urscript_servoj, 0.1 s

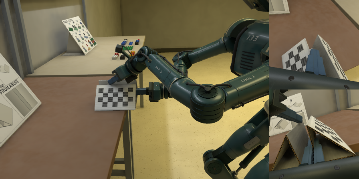R joints 66 17 -96 102 -25 -87 -79, 564 -4 35, 100 1 -1, 1 -100 -6, 2. L joints 74 27 -68 92 45 -58 -144, 639 32 94, 73 -38 -57, -47 -88 -1, 0. Torso joints 284. Base. Camera 456 958 414, 9 -93 -36, -100 -8 -4
servoj([1.1464, 0.2980, -1.6695, 1.7739, -0.4430, -1.5153, -1.3832]) # right
rq_move(250) # right
servoj([1.2936, 0.4726, -1.1790, 1.5991, 0.7856, -1.0177, -2.5046]) # left
rq_move(255) # left
set_torso([0.284])
set_base([0.000, 0.000, 0.0000])

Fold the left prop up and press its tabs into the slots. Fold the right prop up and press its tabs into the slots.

servoj([1.1596, 0.2888, -1.6873, 1.7635, -0.4210, -1.5185, -1.3924]) # right
rq_move(255) # right
servoj([1.2926, 0.4715, -1.1809, 1.5941, 0.7890, -1.0187, -2.5071]) # left
